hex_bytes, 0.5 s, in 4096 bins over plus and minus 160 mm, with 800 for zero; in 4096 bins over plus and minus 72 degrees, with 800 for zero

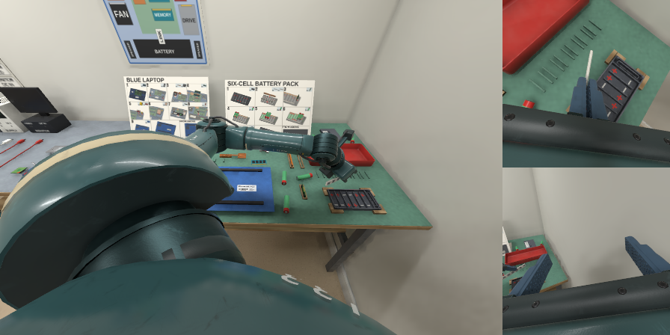R 479 54 -53, 53 11 84, 83 -28 -49, 110. L 312 404 413, 60 74 30, 45 0 -89, 3. Base. Head 53 42. Camera 489, 0 67 74, 100 0 0

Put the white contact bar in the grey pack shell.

800800800800800800000766BFB89F6328039EBFEE800800800800800
